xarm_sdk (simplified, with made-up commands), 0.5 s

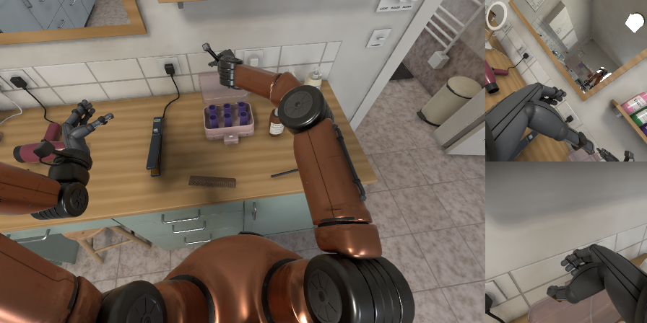R 804 -16 243, 61 58 -54, 70 -71 3, 40, tips 13 13 105, 18 66 105, 3 65 106, -10 66 102. L 465 276 370, 76 -64 13, -65 -74 15, 81, tips 13 10 103, 18 -89 104, 3 -89 105, -11 -90 102. Camera 48 -10 756, 51 -7 -85, -14 -99 0
right.set_servo_cartesian([804.1, -16.0, 243.1, 177.3, -57.0, 47.0])
right.set_gripper_position(425)
right.move_thumb(13.0, 12.6, 104.6)
right.move_index(17.6, 65.6, 105.5)
right.move_middle(3.3, 65.5, 105.6)
right.move_ring(-10.2, 65.8, 102.4)
left.set_servo_cartesian([465.3, 276.0, 370.4, 49.4, -78.7, 90.0])
left.set_gripper_position(850)
left.move_thumb(12.6, 10.3, 103.3)
left.move_index(17.8, -89.0, 104.3)
left.move_middle(3.3, -89.5, 105.3)
left.move_ring(-10.6, -90.1, 102.1)

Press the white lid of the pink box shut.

right.set_servo_cartesian([821.3, -17.4, 214.1, 176.0, -57.7, 55.4])
right.set_gripper_position(429)
right.move_thumb(13.1, 12.8, 104.7)
right.move_index(17.7, 65.7, 105.5)
right.move_middle(3.4, 65.1, 105.6)
right.move_ring(-10.2, 65.7, 102.3)
left.set_servo_cartesian([465.5, 276.1, 370.3, 49.3, -78.7, 90.1])
